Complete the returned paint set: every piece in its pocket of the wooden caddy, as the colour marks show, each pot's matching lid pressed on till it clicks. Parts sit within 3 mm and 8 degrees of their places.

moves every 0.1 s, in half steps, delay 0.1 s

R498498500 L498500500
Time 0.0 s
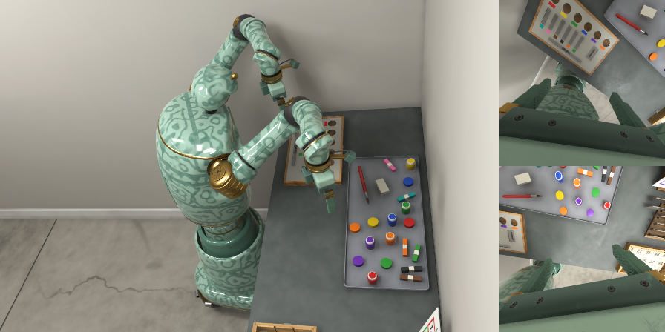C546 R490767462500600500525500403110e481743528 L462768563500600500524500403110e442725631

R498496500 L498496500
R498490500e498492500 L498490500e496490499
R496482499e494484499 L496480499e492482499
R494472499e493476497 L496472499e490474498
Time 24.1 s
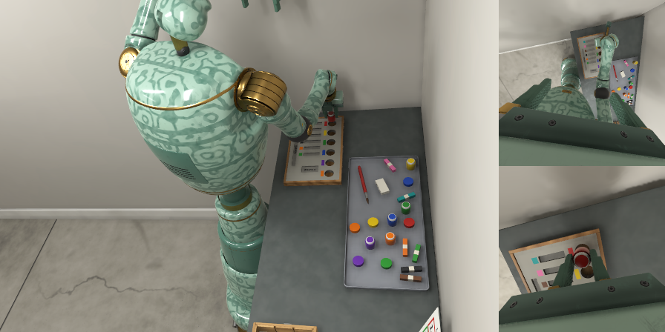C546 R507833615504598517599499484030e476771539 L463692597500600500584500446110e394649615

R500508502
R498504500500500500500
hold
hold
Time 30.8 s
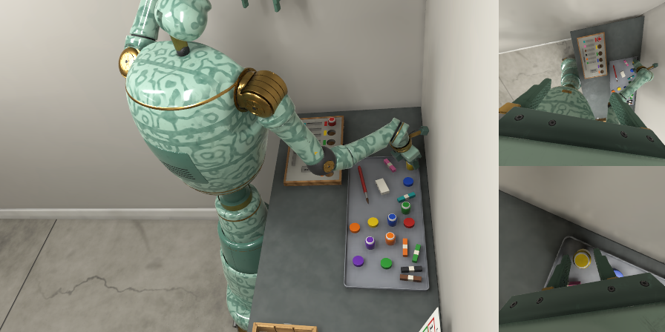C546 R570841545529594515547500412043e491775503 L463692596500600500584500446110e394649615

R500500500500500500478
hold
hold
hold
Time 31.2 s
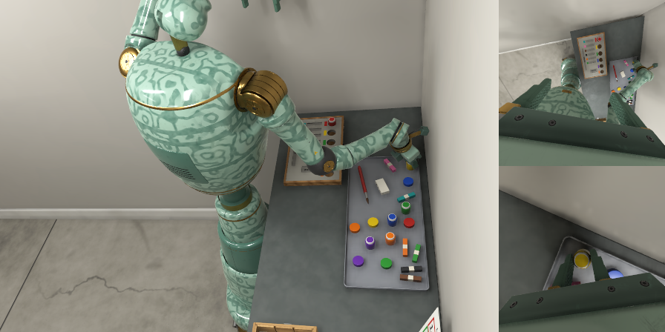C546 R570841545529595515547500412031e491775503 L463692596500600500584500446110e394649615

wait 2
R500488500
R500474500
R500456500
R498444502500498500500
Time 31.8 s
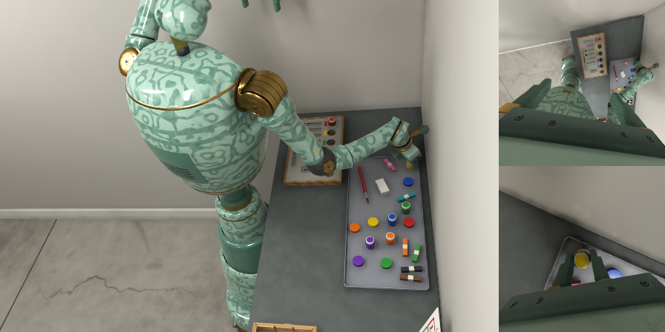C546 R570839545529594515547500412030e491775503 L463692597500600500584500446110e394649615

R486448512500494500500
R469460527500492500500
R449472545500486500500
R434478559500480500500
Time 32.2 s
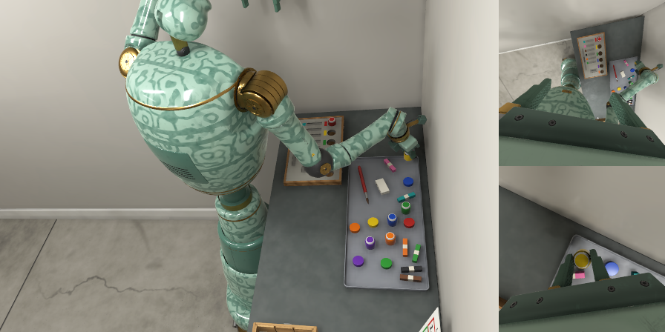C546 R567828547529594516550500413030e488776502 L463692596500600500584500446110e394649615

R419484572500476502500
R410488579500472502500
R405492584500472500500
R405496584500472500500
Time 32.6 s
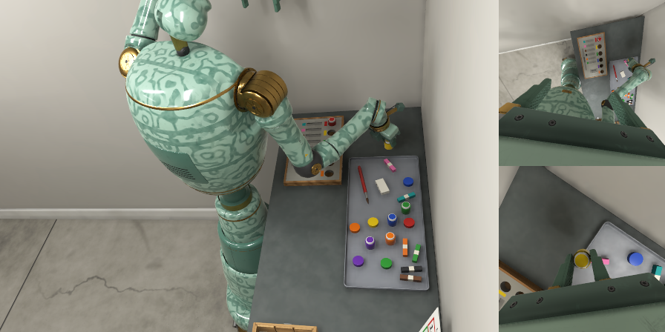C546 R554825560526595520561500421030e479778506 L463692596500600500584500446110e394649615

R403498584500470500500
R403500584500470500500
R405502584502472500500
R405504582502472502500
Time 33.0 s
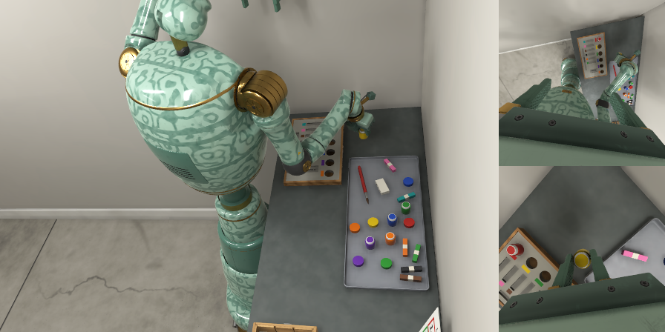C546 R531824579521595525578499438030e471780511 L463692597500600500584500446110e394649615

R413506573500474502500
R422506567500476500500
R439508554502482500500
R452508540502486500500
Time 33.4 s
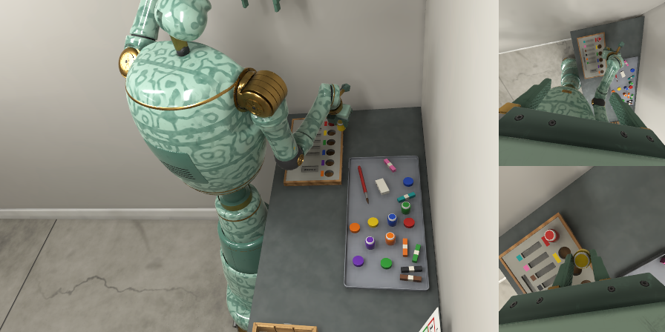C546 R513826595516595528589499454030e465779518 L463692597500600500584500446110e394649615

R469508525500490500500
R481510515
R493510507
R498510502502500500500
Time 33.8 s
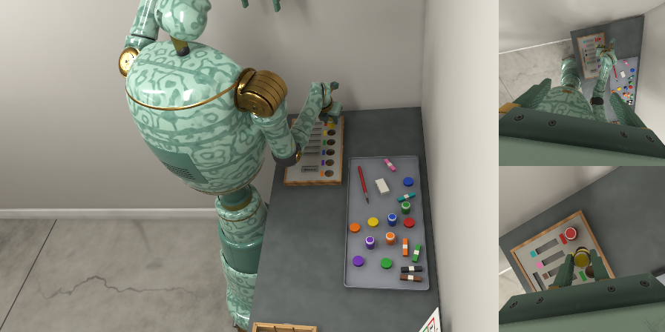C546 R505828602514595529592499461030e464779521 L463692596500600500584500446110e394649615

hold
hold
hold
hold
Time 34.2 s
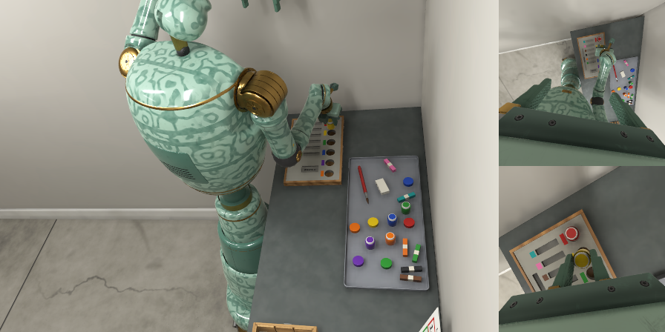C546 R505829602514594530592499461030e464779520 L463692597500600500584500446110e394649615

hold
R500514500498500500500
R498530502
R498534500
R498530500
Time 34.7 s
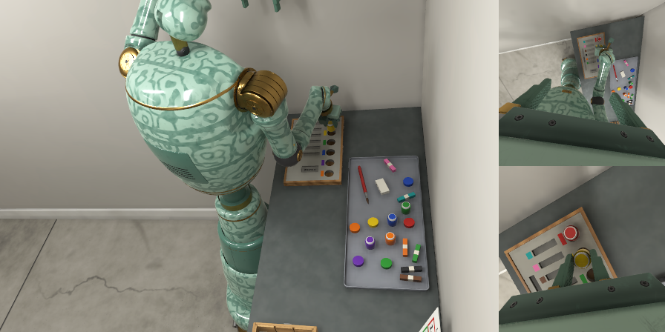C546 R505833602514595529592499461030e465779521 L463692596500600500584500446110e394649615

R500524498
R500518500
R500516500
R498514500
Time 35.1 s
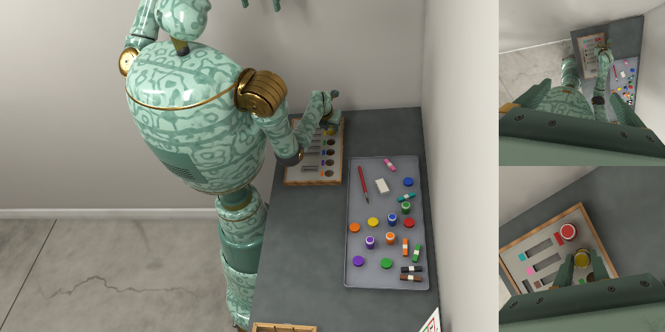C546 R505838602514595529592499461030e466779520 L463692596500600500584500446110e394649615

R498510500
R500506500
hold
hold
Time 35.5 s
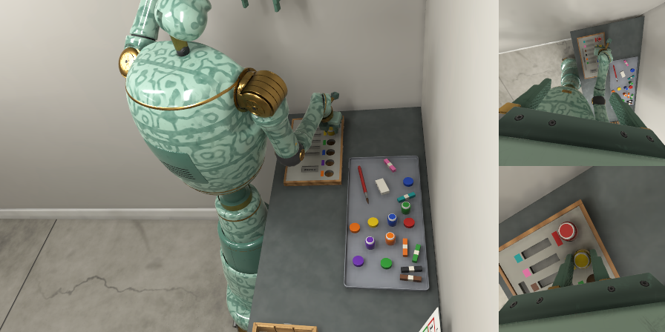C546 R505841602514595529592499461030e467779520 L463692597500600500584500446110e394649615

hold
R498500498500500500510
R498500498500500500509
hold
hold
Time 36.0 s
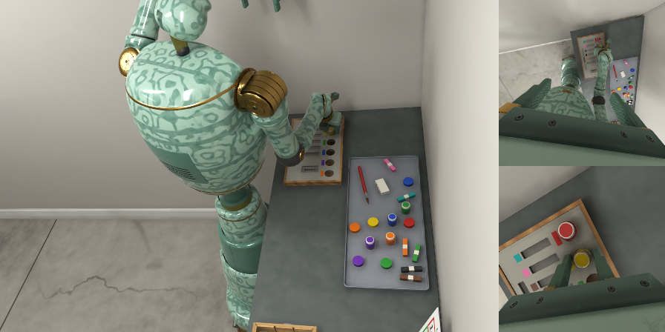C546 R505841602514595529592499461039e467779520 L463692597500600500584500446110e394649615

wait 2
R500492500e507498497
R500484500
R500474500
R501468496
R507466483
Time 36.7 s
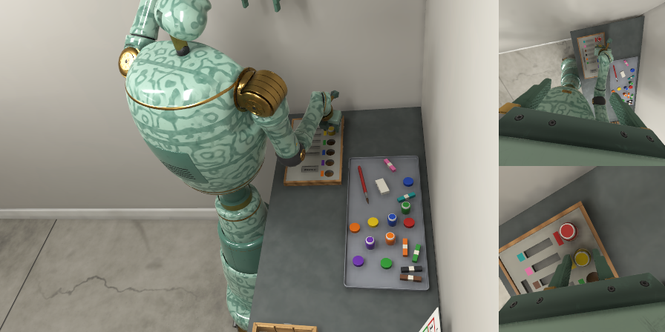C546 R505838602514595529592499461039e467778520 L463692596500600500584500446110e394649615

R517472464498502502505
R530478438498504502500
R540482418498508502500
R549486399496508501500
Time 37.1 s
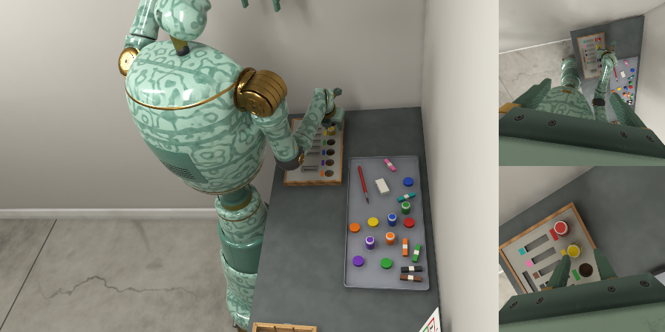C546 R508832595513595528591499459044e466779515 L463692597500600500584500446110e394649615

R554490388495508503500
R557494380495510503500
R557496382493510503500
R557496382493510503500
